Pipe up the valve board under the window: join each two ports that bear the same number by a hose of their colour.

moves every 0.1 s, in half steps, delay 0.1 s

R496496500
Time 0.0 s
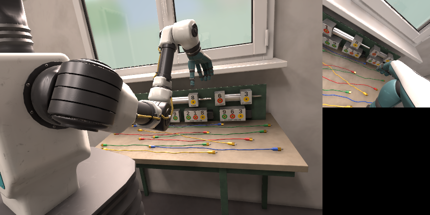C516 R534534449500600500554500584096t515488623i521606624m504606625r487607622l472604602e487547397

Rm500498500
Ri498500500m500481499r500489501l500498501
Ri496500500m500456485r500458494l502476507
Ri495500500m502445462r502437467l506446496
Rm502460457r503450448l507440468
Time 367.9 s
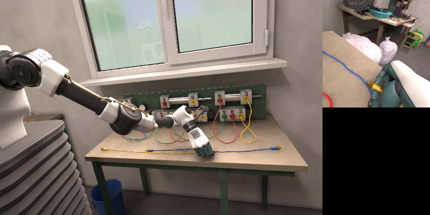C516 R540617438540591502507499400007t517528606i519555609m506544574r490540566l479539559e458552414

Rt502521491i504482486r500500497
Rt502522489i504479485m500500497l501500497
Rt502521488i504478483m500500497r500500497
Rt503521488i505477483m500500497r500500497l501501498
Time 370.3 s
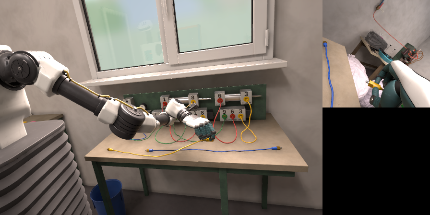C516 R537595426526589462554454430001t517534607i518555610m506545562r490543556l478542551e463549398

hold
hold
hold
R498494500
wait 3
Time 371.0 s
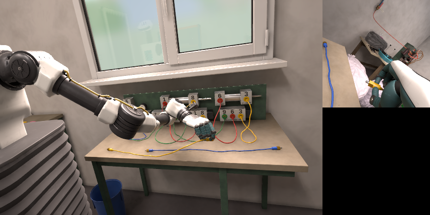C516 R537594426526589462554454429001t517534607i518555610m506545562r490543556l478542551e463549398

hold
B500496501
B499489503
B498481505
B498473506
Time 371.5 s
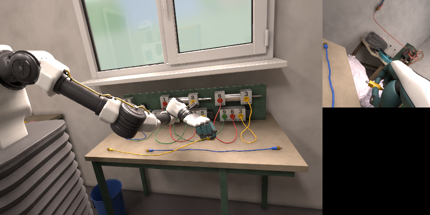C516 R539594427527588462554453430001t517534607i518555610m506545562r490543556l478542551e464549398

B498467508
B497461509
B497458510
R496494500 B497456511
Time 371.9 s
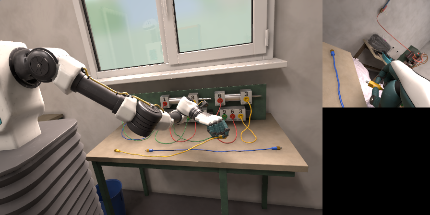C516 R553595428527589463556454431001t517534607i518555610m506545562r490543556l478542551e477549399

B497456511
B496457511
B497460510
B497465509
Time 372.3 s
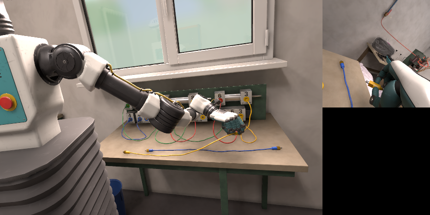C516 R570595432529589463558454433001t517534607i518555610m506545562r490543556l478542551e496549399

B498470507
B498477505
B499484504
B499492502
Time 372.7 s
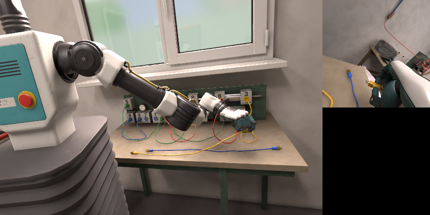C516 R581595434529589464559454434001t517534607i518555610m506545562r490543556l478542551e509549400

hold
hold
hold
hold
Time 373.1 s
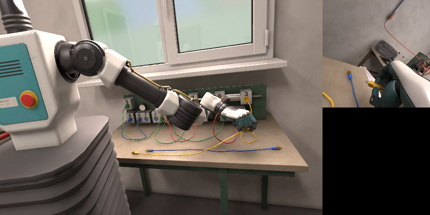C516 R582594434530588464559453434001t517534607i518555610m506545562r490543556l478542551e511549400

hold
hold
hold
hold
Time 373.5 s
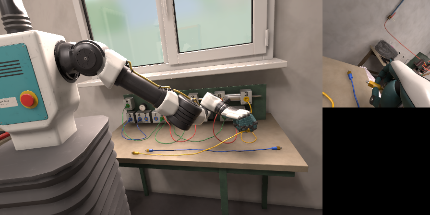C516 R582595434529589464559454434001t517534607i518555610m506545562r490543556l478542551e510549400

R481484517496488492500
R464474536495474484500
R443466558495464478500
R429462567499460476500t502516490i505479485
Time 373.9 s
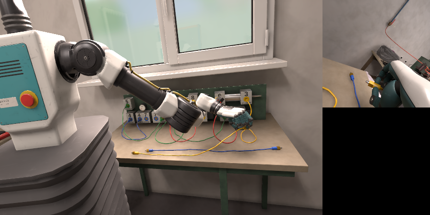C516 R579592439539585466563448442001t517534607i518555610m506545562r490543556l478542551e509550399

R415468570507462482500t502519488i505477482
R411476568512466491500t503522486i506475480
R411490568520472505500t504524483i507473477
R417502568523478517500t504527481i507472474
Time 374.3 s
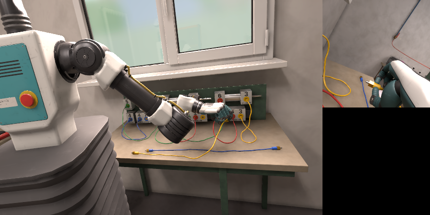C516 R563586453554582482570444455001t517534606i519555610m506545562r490543556l478542551e503557395

R427516573525480527500
R436528579526480535500t503522485i506474479m500501499r499501499l500500499
R452536586526480541500t503518489i505477483m500501498r499501498l500501498
R466542591528480543500t502514492i504480487l500500499
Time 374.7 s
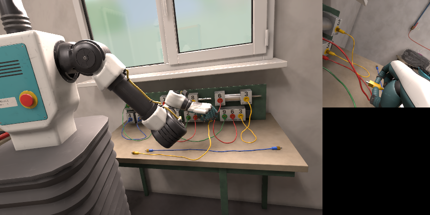C516 R549591469539592503584466458001t517534607i519555610m506546562r490544555l478542550e496562398

R478546593528482545500t503517489i505478484m500499500r500500499
R486548595530482547500t503520487i506476481m500499501r500500501l501499501
R496544596534486550500t503523484i506474478
R502542594538490550500t503525482i507472475m500500501
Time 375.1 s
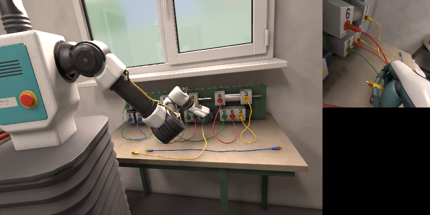C516 R544600486512597521594496465001t518534607i518555610m506545561r490544554l477542550e496562406

R505528576534496542500t504528479i508471472
R506516556529498531500m500500501
R505504528517500519500t505527480
R502500508
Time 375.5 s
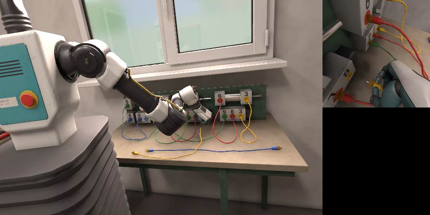C516 R544606503482588544591532473000t517535606i518556610m506545562r490544555l478542550e499558412

Rt504525482i507471475
Rt503521486i506473479m500501499r500500499
Rt502517489i505477483m500501498r500501498l500501499
Rt502513492i504480487
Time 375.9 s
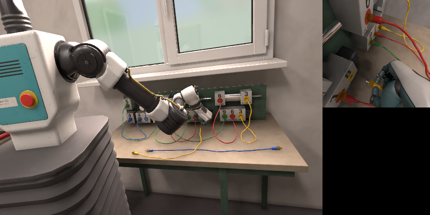C516 R544607504480587545590534473001t518535606i519556610m506545562r490544555l478542550e499557413

Rt502512493i504481488r500501500
R500498498m500499501r500500501l501499501
hold
hold
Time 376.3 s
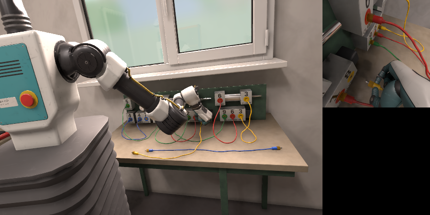C516 R544607504480587545590534473002t518534607i518555610m506546561r490544555l478543550e499557413

hold
R500494510500498500500
R501494520502496498500
R503494526502494498500
R503496524
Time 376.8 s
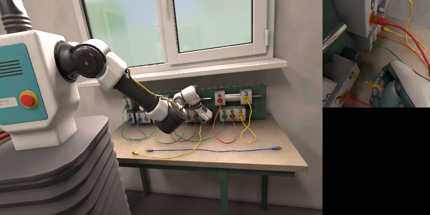C516 R545607506480587545591534475001t518534607i518555610m506545562r490544555l478542550e499558415

R505492524502496500500
R503492524502496500500
R503494520502496498500
R501496516
